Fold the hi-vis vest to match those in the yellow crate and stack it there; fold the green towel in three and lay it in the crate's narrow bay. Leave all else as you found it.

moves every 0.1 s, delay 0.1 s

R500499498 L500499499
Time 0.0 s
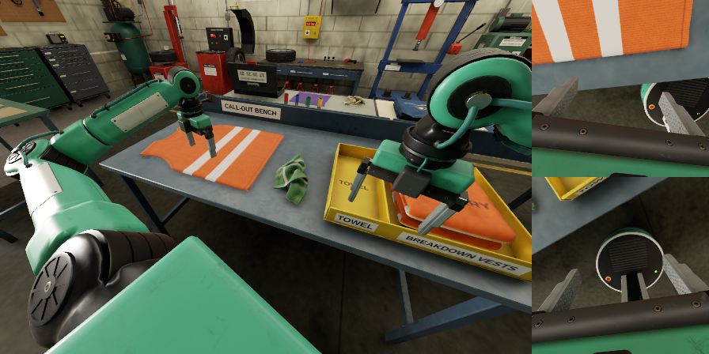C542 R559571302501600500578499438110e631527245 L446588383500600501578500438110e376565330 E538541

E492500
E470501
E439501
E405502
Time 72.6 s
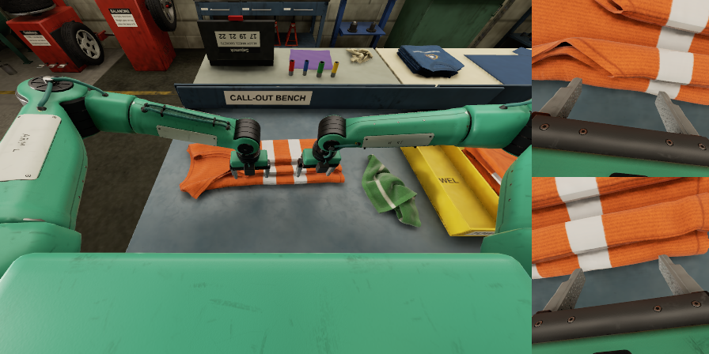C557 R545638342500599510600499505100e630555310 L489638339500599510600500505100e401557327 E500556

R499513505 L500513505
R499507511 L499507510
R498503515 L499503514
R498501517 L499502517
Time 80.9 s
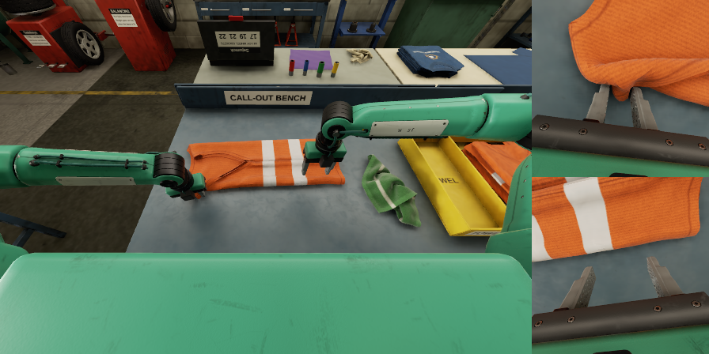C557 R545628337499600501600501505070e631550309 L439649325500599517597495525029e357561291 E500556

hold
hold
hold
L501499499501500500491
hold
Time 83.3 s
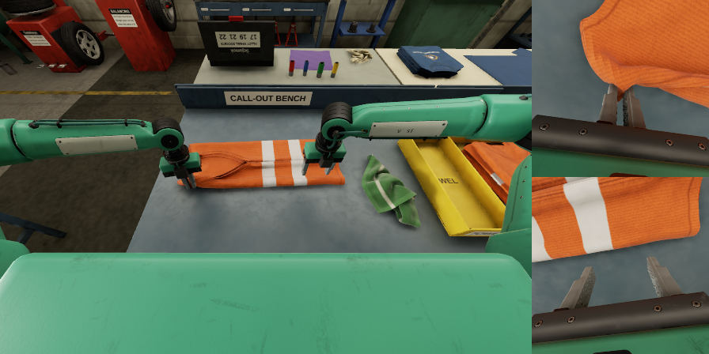C557 R545628337499600501600501505070e631551309 L436638329500598481597505526009e360554295 E500556

L492493507485500500500
L493496507486500500500
L493498508486501500500
L494499509486501500500
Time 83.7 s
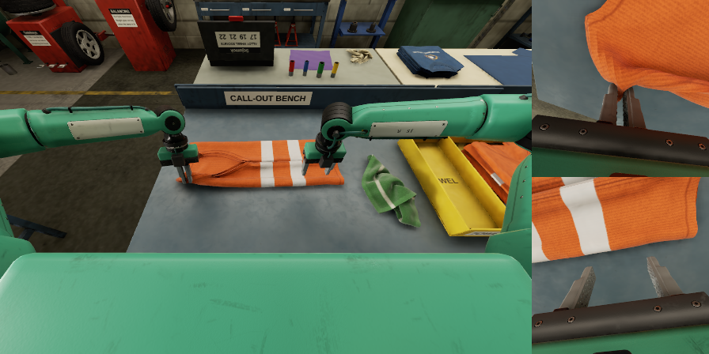C557 R545628337499600501600501505070e631551309 L432636332500592461597510524009e363554299 E500556

L494500509486501500500
L494502510486502499500
L494503511487502499500
L494504511488501500500
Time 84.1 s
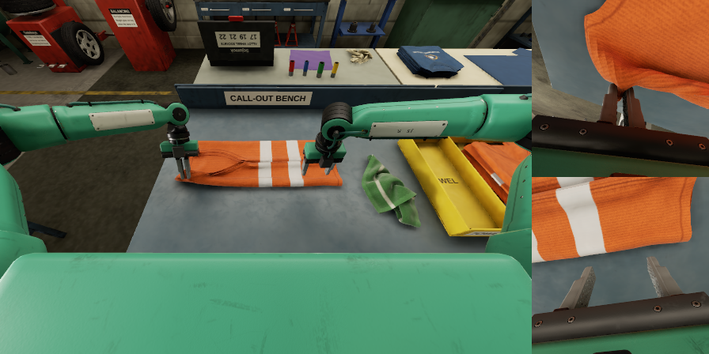C557 R545628337499600501600501505070e631551309 L430636337500582443597513519009e369557306 E500556

L495504510489501500500
L496504507491501500500
L497503505494501500500
L498502502497501500500
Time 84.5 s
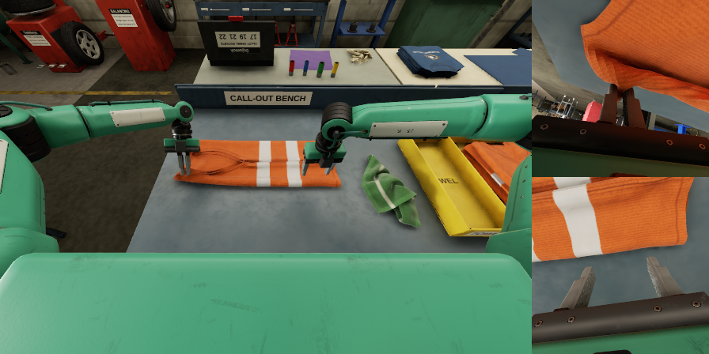C557 R545628337499600501600501505070e631551309 L428638341500571430598515516009e376562311 E500556

hold
hold
hold
hold
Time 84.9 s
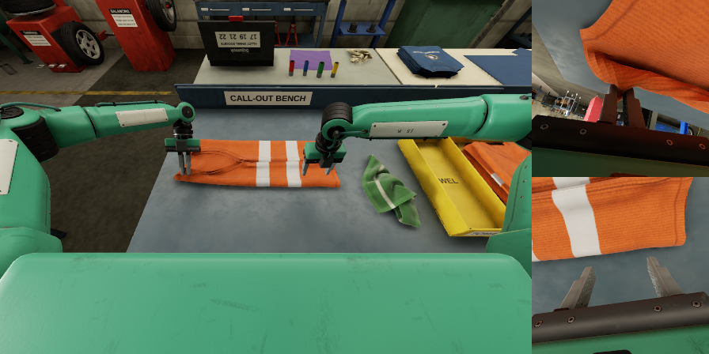C557 R545628337499600501600501505070e631551309 L427639342500569428598515515009e377563313 E500556

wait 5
L500501500500501499500
L500504500e505502504
L500506500500502499500e505501503
L500506500500502498531
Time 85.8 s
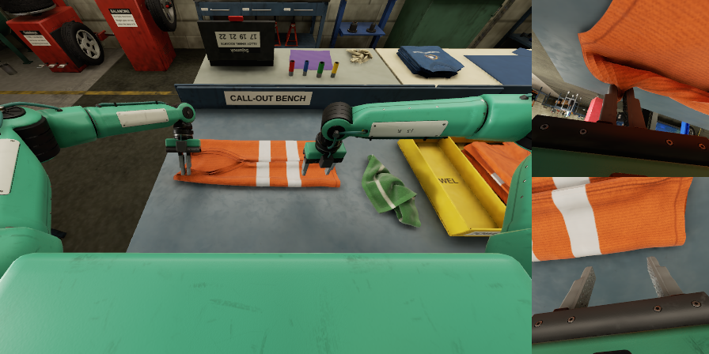C557 R545628337499600501600501505070e631551309 L427640342500569428598514514009e378563313 E500556

L500506500500503497500
L500505500501503497500
L500502499503502498500
L500500499504501499500
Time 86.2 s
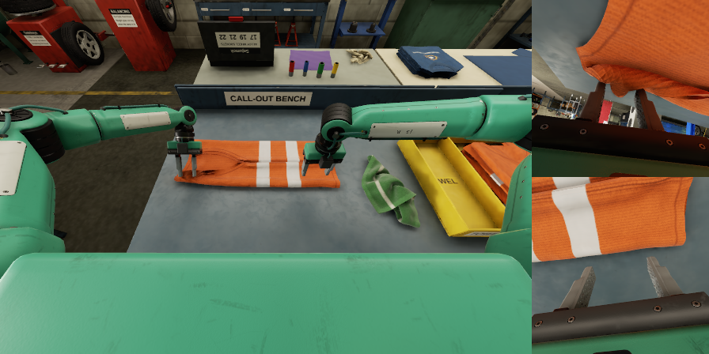C557 R545629337499600500600501505070e631551309 L427643343500570428599510510040e379565313 E500556

L500499499504501500500
L500498499505501500500
L500497500505500499500
L500496500505500499500
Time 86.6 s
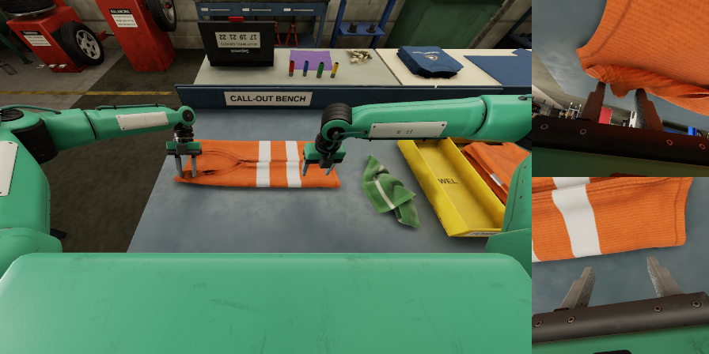C557 R545629337499600501600501505070e631551309 L427643343499574433599509509040e377564312 E500556

L500495500504501499500
L500495500504501499500
L501495500504501500500
L500494501504501500500
